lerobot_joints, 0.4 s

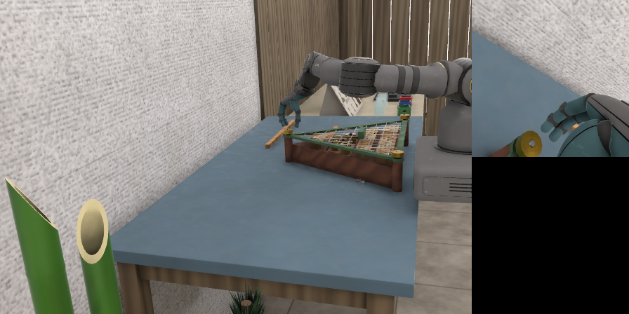R joints -28 83 -90 94 -72 -62 136, 557 -220 127, 0 1 -100, 88 -48 -1, 37, tips 12 14 104, 20 64 105, 5 64 105. Torso joints 582. Base. Camera 161 1293 491, 35 -89 -28, -94 -34 -8
{"j1.pos": -27.6, "j2.pos": 83.3, "j3.pos": -89.9, "j4.pos": 94.3, "j5.pos": -71.9, "j6.pos": -61.7, "j7.pos": 135.8, "grip.pos": 46, "thumb_x.pos": 12.3, "thumb_y.pos": 14.4, "thumb_z.pos": 104.1, "index_x.pos": 20.3, "index_y.pos": 64.2, "index_z.pos": 105.3, "middle_x.pos": 5.3, "middle_y.pos": 64.3, "middle_z.pos": 104.9, "t1.pos": 582.4, "forward.pos": 0.0, "left.pos": 0.0, "turn_left.pos": 0.0}

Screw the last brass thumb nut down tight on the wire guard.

{"j1.pos": -9.9, "j2.pos": 79.8, "j3.pos": -84.1, "j4.pos": 78.9, "j5.pos": -63.8, "j6.pos": -84.9, "j7.pos": 90.6, "grip.pos": 46, "thumb_x.pos": 12.5, "thumb_y.pos": 14.1, "thumb_z.pos": 104.2, "index_x.pos": 20.3, "index_y.pos": 64.3, "index_z.pos": 105.2, "middle_x.pos": 5.2, "middle_y.pos": 64.4, "middle_z.pos": 104.9, "t1.pos": 582.5, "forward.pos": 0.2, "left.pos": 0.1, "turn_left.pos": 0.0}
